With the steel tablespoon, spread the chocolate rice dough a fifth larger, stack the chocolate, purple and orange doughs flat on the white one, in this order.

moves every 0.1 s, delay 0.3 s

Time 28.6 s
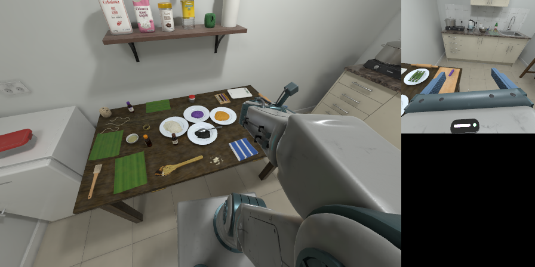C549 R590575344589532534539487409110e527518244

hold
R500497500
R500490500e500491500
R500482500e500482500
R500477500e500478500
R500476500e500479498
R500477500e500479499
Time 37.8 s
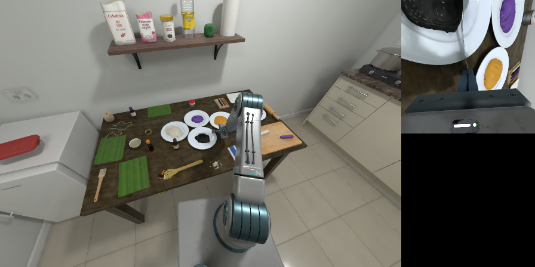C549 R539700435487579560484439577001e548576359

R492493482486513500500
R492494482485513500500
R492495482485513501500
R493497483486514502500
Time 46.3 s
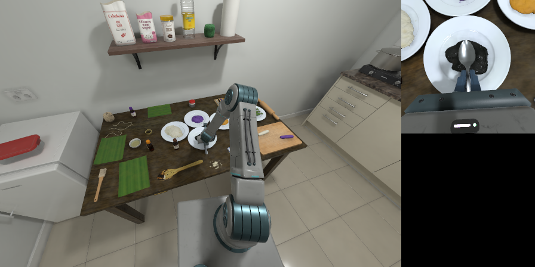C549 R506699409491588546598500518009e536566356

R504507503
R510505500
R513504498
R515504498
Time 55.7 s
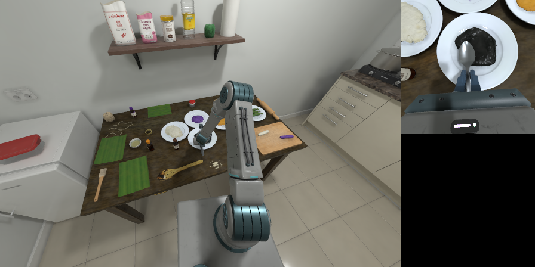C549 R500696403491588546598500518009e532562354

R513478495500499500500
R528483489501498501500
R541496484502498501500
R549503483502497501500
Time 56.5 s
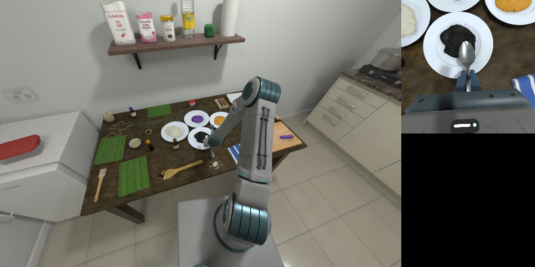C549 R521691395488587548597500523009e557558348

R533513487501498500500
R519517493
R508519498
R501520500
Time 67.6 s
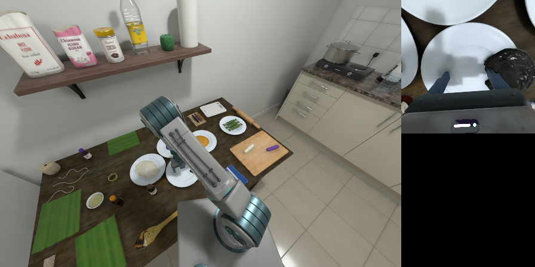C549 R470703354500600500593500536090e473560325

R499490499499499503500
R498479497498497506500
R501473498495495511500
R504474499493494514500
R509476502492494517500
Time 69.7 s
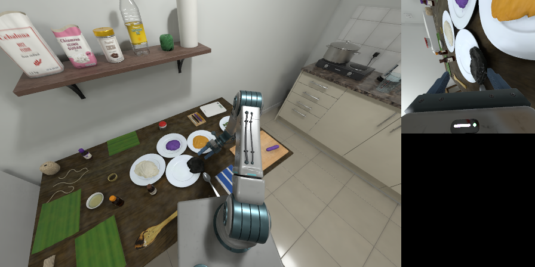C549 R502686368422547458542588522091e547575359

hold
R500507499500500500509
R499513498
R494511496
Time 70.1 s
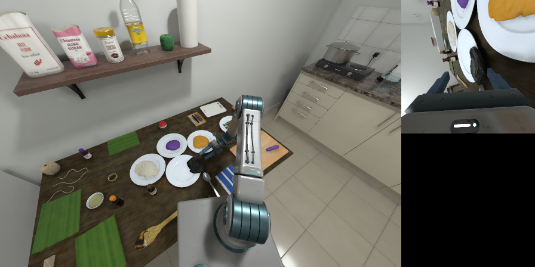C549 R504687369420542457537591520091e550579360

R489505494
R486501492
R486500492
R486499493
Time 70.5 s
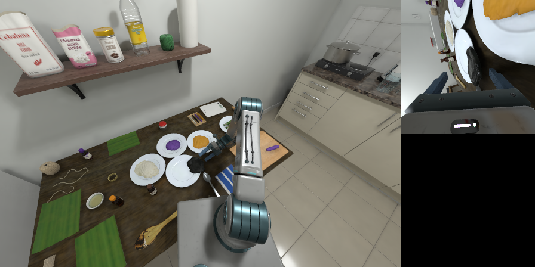C549 R503691368420542457537591520100e550582361

R487498493
R492499496
hold
hold
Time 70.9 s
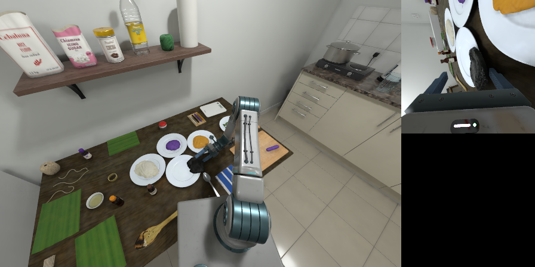C549 R496691364420542457537591520100e546581361

R500499500500500500460
R500499500500500500460
R500500500500500500460
R500500500500500500460
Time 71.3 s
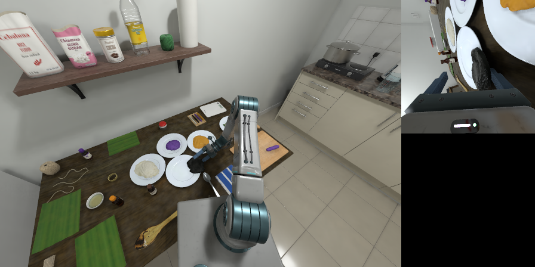C549 R495691363420542457537591520096e546581361

R500500500500500500460
R500500500500500500480
hold
hold
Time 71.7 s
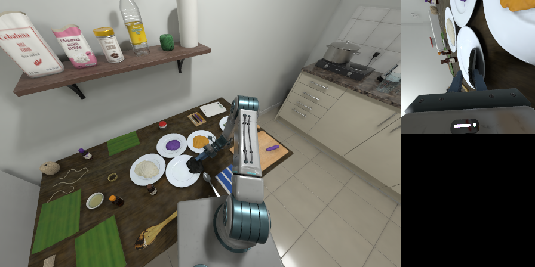C549 R495691364420543457537591520016e546581361

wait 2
R496487497
R491474495
R489466494
R489464494
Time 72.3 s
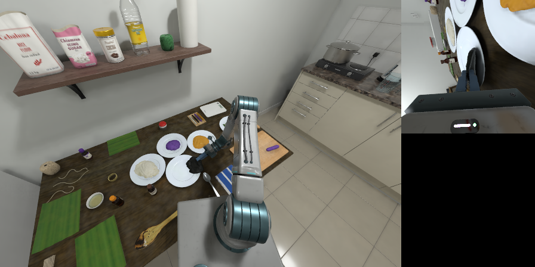C549 R495691364420543457538591520006e546581361

R490460494
R490458494
R485459495
R477464495500500500500
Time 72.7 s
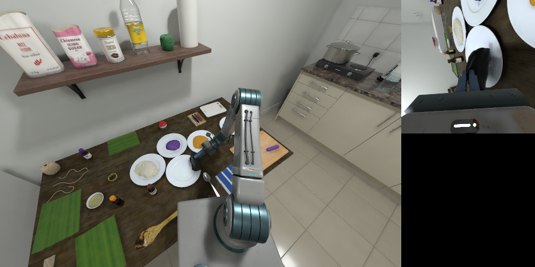C549 R490676361420543458538590520005e543565355

R464477495501500498500
R452491494501500497500
R446498495501500497500
R446499495502500497500
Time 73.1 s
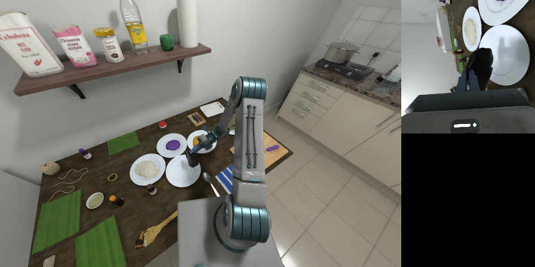C549 R484661359420543458538590520005e540554349

R447498495502500497500
R447498495502500497500
R446499496502500497500
R446499495502500497500
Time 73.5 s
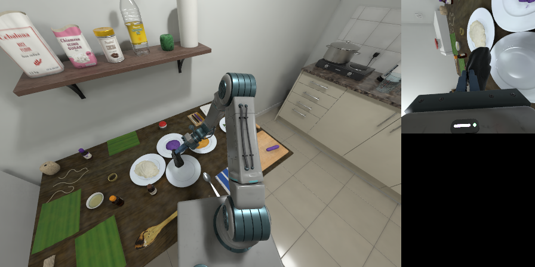C549 R460659357423548458543588523005e525551346

R447498495502500497500
R446498495502500497500
R447498495502500497500
R449499495502501497500
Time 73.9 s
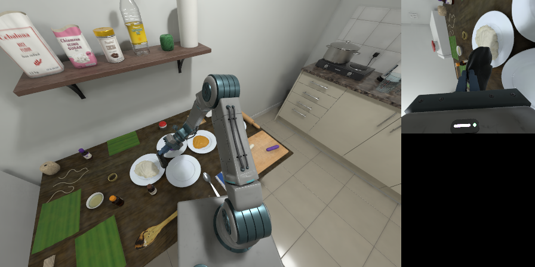C549 R440659355425553459546585525005e515551344

R457498496502501498500
R468498497
R484499499
hold
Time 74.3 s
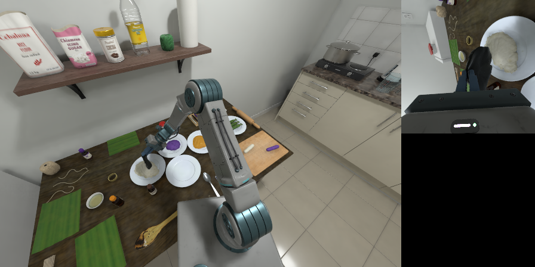C549 R417658352428557460550582527005e502554341

R500499500500500500500
R500499500
hold
hold
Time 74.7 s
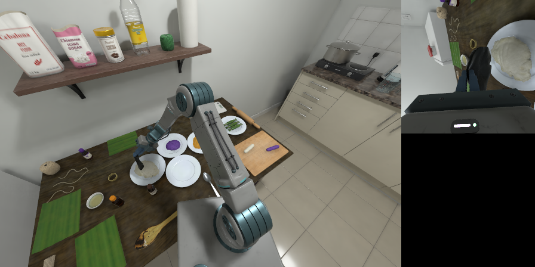C549 R408658351429558461551581528005e497555340

hold
R489507494
R478515488
R474521485
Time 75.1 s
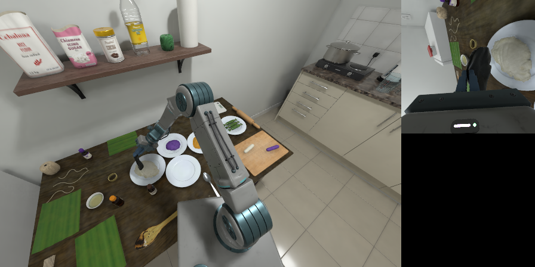C549 R408658351429558461551581528005e497555340

R479523488
R494523496
R508522504
R518519509
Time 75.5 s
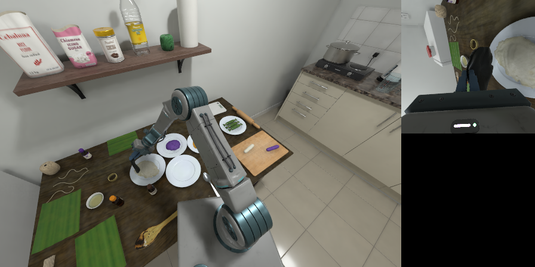C549 R400665347429558461551581528005e490562341

R521516511
R521515511
R521516511
R520517510
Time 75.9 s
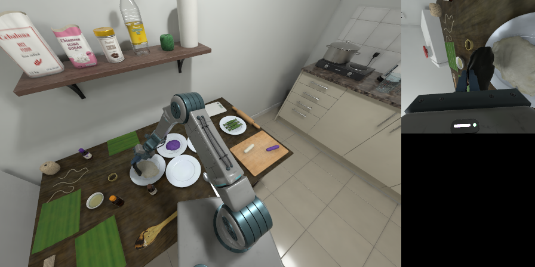C549 R403674348429558461551581528005e492568346

R518518510
R516520509
R514520508
R513520507
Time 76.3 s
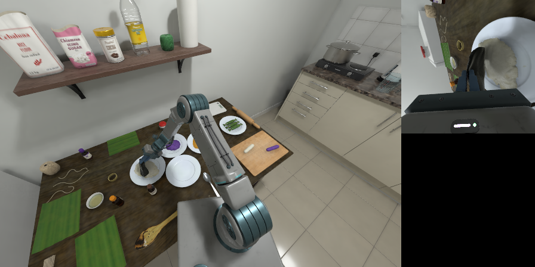C549 R412681353429558461551581528005e495572350

R511518506
R510518505
R509516505
R506510503
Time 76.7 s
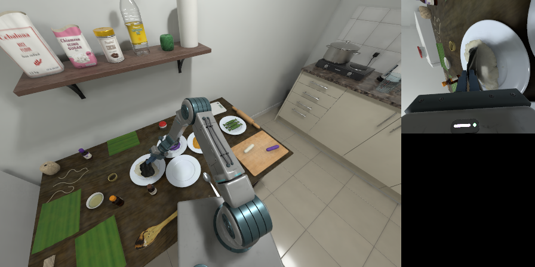C549 R418689356429558461551581528005e498579354

hold
hold
hold
hold
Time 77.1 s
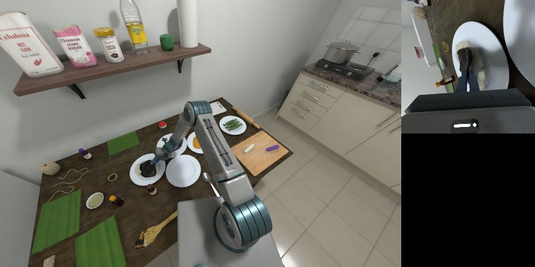C549 R421695358429558461551581528005e499582355

hold
hold
R499500500
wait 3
R500500499500500499515
hold
R500499500500500500500
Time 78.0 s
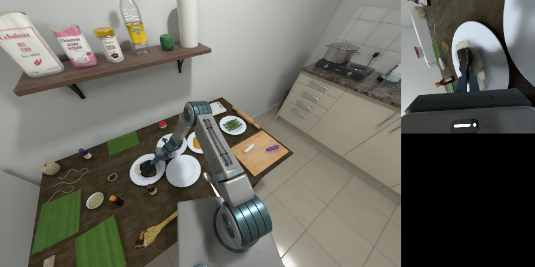C549 R420695358429558461551581528005e498582355

hold
hold
hold
R507497503
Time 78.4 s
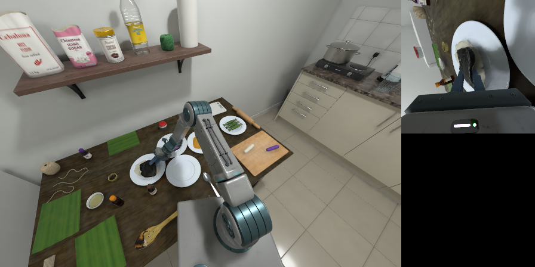C549 R421695358429559461552581528020e498582355

R514494507
R518492509
R517490509
R517485509
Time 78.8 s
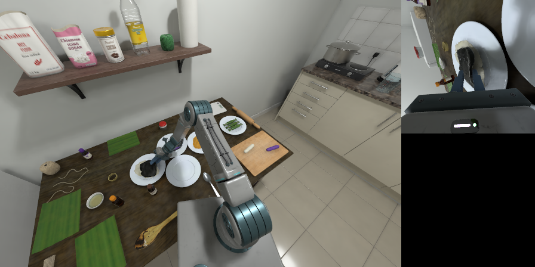C549 R423694359429559461552581528020e499582355

R517479508
R514475507
R510476505501499500500
R505485502506495503500
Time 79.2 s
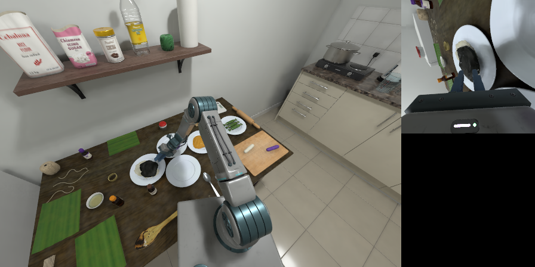C549 R430687363429559461552581528020e505575355

R502494501512490507500
R500499500520483511500
R500500500527478514500
R500500500529476515500
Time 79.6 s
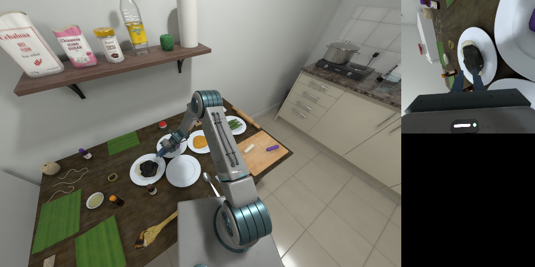C549 R433680364429559462548581535020e507569353

R500500500529475515500
R500500500529475516500
R500500500528476515500
R500500500524481512500
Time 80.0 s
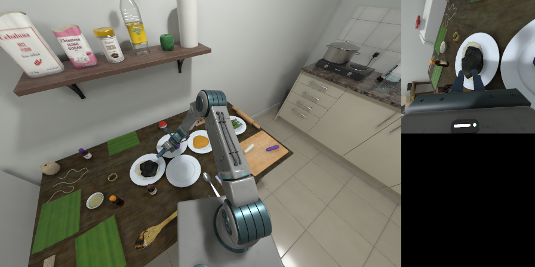C549 R433680364429559461509562578020e512571355

R500499501518486509500
R502498506513490503500
R504497512512492497500
R504495516513492494500
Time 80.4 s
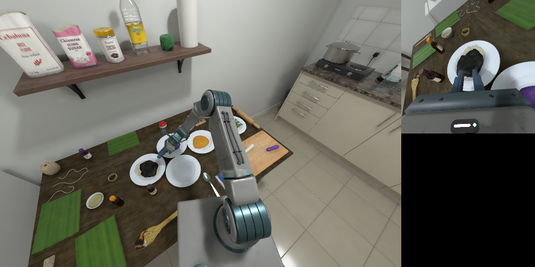C549 R433680365429559462476530592020e516572357

R505495519515491493500
R506495521515490492500
R505496520514490492500
R504496520514490492500
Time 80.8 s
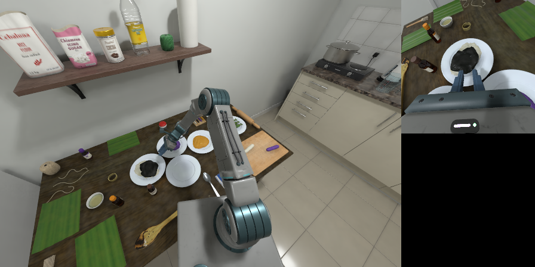C549 R435679370436568465466516593020e513568355

R505498521514489492500
R506499521514488491500
R506501520513488491500
R505502520512488491500
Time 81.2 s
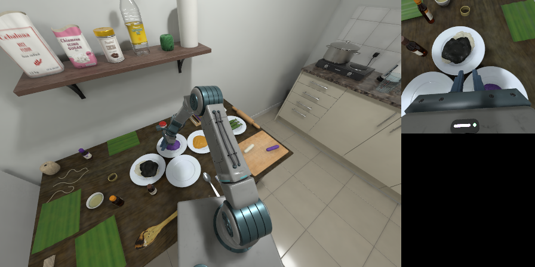C549 R437677378450582472453501589020e506563350

R505503520511488490500
R505504520511488490500
R505505520511487490500
R506506521510487489500
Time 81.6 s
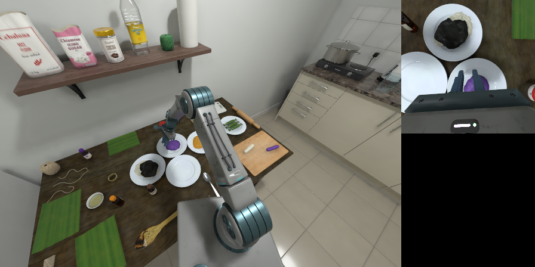C549 R439678388467593482436493576020e496563345

R506508521509487489500
R505509520509487489500
R505509519508487489500
R504507516506489490500
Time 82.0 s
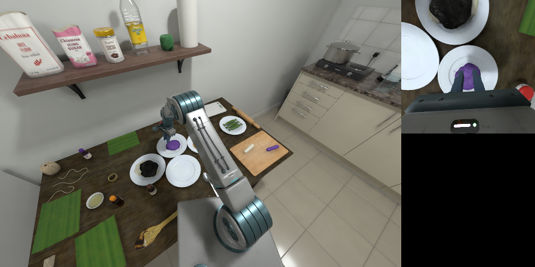C549 R442681397485598491421493561020e488568343

R503506512505492493500
R502503506503496496500
hold
hold
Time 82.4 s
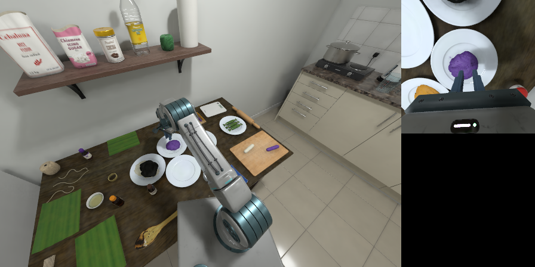C549 R443684403498600498412499548020e483573343

R490510507503500505480
R479520513505501510500
R475528517506502512500
R476530516506501512500
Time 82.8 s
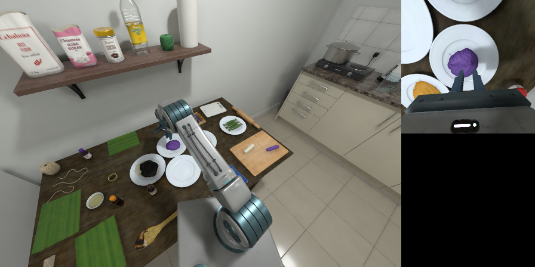C549 R443685405500600500411500546020e481574342

R484528510505500508500
R495524503
R503517498499501498500
R507510497496501494500
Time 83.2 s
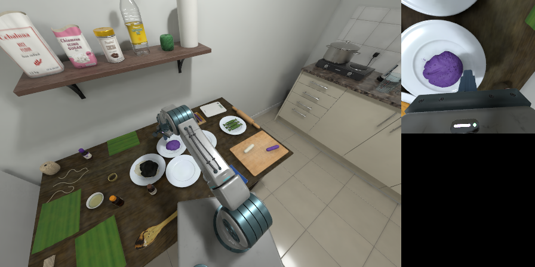C549 R433696411484598508413482547000e482583346

R507505496494500491500
R506503497494500489500
R505503497495500491500
R503503498497500494500
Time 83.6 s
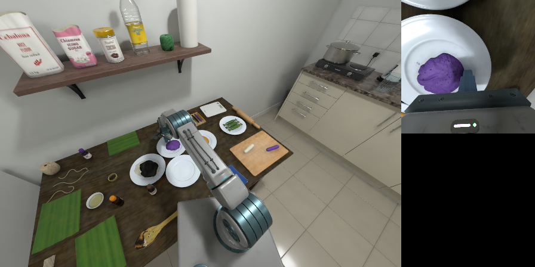C549 R435703410489599506413487548000e481590348

R502502499499500497500
R501501499
hold
hold
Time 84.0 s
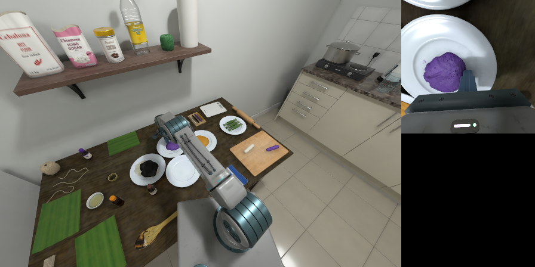C549 R436704409500600500412500548000e478597347

R515501492500500500540
R528500484500500500540
R528499484499500500540
R518500490499500500540
R508501496500500499540
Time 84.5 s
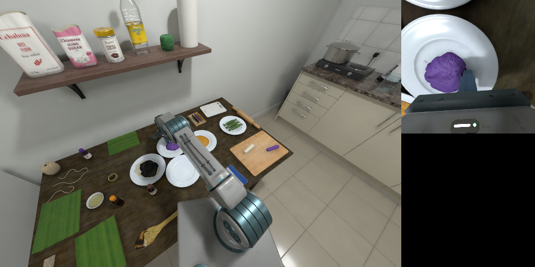C549 R438704408500600500412500548008e478595346

R503500498500500499516
hold
hold
R499490501501500503500
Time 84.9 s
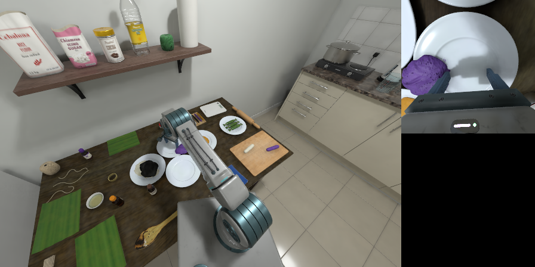C549 R446704404500600500412500548087e480586346

R498479501503499506500
R499472501506498511500
R502473498508498515500
R508476495509498516500
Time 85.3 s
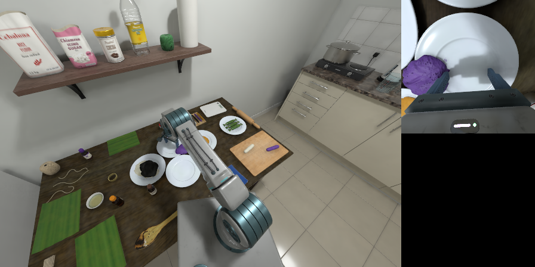C549 R446702403499600500412500548092e481585346

R513479492509498516500
R520486489509499517500
R526492486508500517500
R530494484508500517500
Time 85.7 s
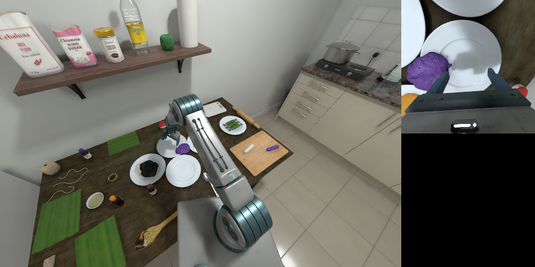C549 R448691402477597512414474543092e497565347

R530494484508499517500
R531494484508499517500
R531494484509500518500
R529494484509500518500
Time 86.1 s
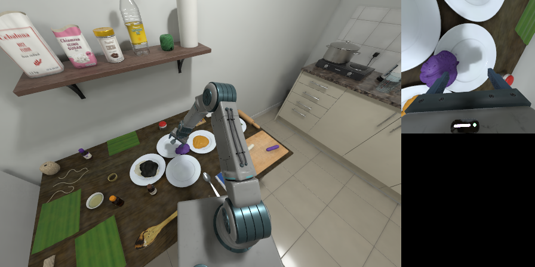C549 R459687397455586523423449539092e533564355

R528496485508499518500
R524503487508499518500
R519509490508500517500
R513512493507500514500
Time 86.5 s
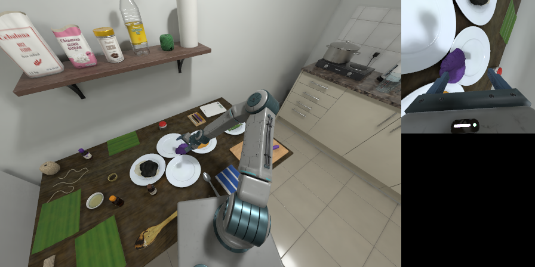C549 R471684390435568533439427530092e573582353

R509511496505500511500
R505507498
R501503499501500503500
hold
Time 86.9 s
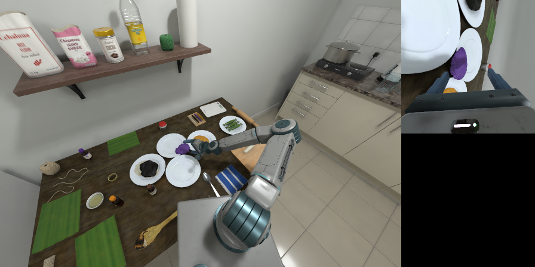C549 R478686386423551539455414522092e594605345

hold
hold
hold
hold
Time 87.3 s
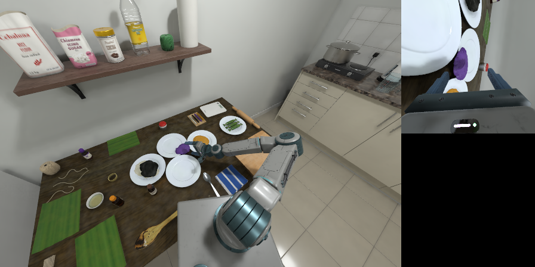C549 R479688386420545540460411520092e599615340

R501500500
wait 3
R497506502500500499507
R494510504
R490510505
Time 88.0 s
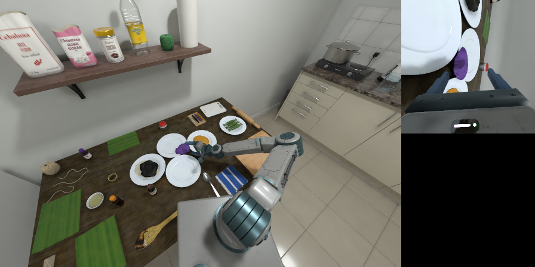C549 R479688386420545540460411520092e600615340

R488506505
R487502506
R487500507
R487500507
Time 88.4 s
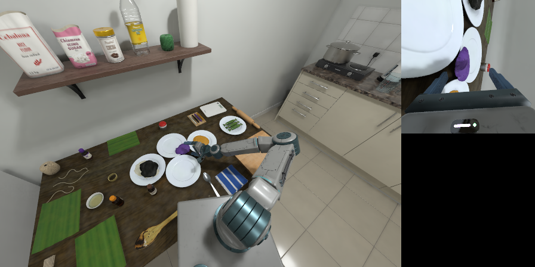C549 R477691387421545540459411520099e597617342

R486500507
R487499507
R488498506
hold
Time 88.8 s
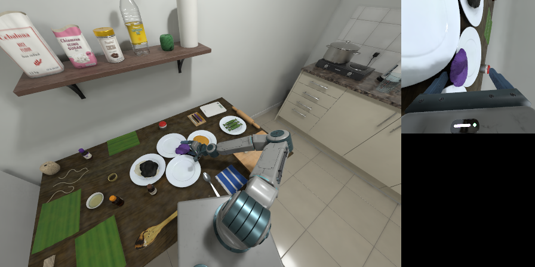C549 R471692390421546540459411520099e590618348

R498500501
R500500500
hold
R500500500500499500460
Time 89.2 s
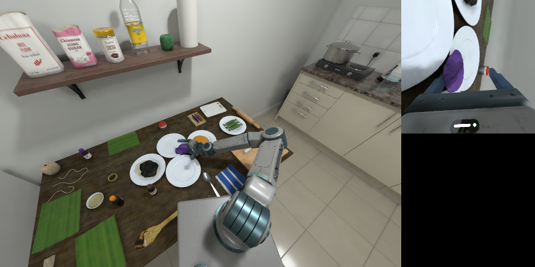C549 R467692392421546540459411520100e587617350

R500500500500499501460
R500499500500500501460
R500500500500500500460
R500500500500500500460
R500500500500500500480
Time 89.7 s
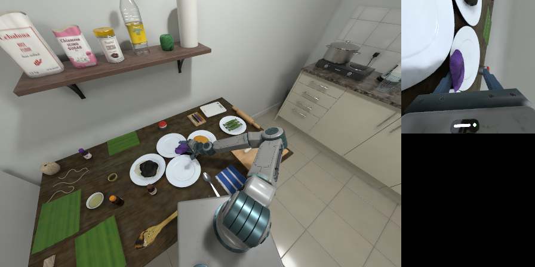C549 R467692392420545540459411520059e587618350

hold
hold
hold
R500500500500500500497
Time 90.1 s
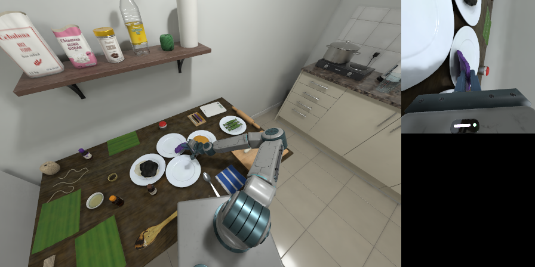C549 R467692392420545540460411520009e588618350

hold
hold
R496487502
R491475504
